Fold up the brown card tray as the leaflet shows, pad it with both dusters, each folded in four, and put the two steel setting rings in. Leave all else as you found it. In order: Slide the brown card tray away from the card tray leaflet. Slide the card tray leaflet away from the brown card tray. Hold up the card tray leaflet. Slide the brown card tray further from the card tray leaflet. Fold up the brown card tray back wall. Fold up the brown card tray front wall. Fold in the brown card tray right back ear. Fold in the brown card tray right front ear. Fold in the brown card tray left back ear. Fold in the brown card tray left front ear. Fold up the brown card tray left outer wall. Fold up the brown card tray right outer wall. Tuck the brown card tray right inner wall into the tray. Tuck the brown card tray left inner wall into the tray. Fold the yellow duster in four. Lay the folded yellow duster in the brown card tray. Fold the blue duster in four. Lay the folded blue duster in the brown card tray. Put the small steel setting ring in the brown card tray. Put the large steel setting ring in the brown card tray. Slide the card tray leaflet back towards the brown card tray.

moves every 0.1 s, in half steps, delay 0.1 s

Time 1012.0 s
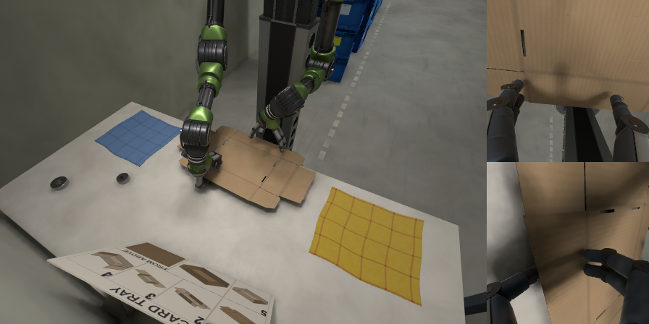C549 R468671379524590537548456576041t500470629i512528630m488528630e472593455 L522665414500600500414500552127t500575646i512427647m488426646e581618479

L484496430
L483498426
L483498426
L484498430
L486496435
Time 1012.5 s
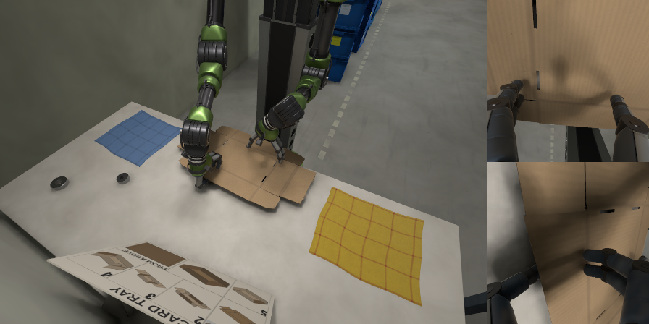C549 R468671379524590537548456576041t500470629i512528630m488528630e472593455 L519665398500600500414500552127t500575646i512426647m488426646e572621466

L488496447
L492498461
L494500475
L495502485
L497506490
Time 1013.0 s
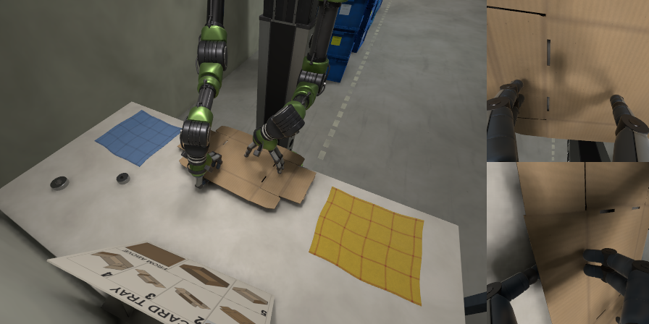C549 R468671379524590537548456576041t500470629i512528630m488528630e472593455 L516665386500600500414500552127t500575646i512426647m488426646e567621455

L498510492
L498512492
L498516494
L499518496
L499520498
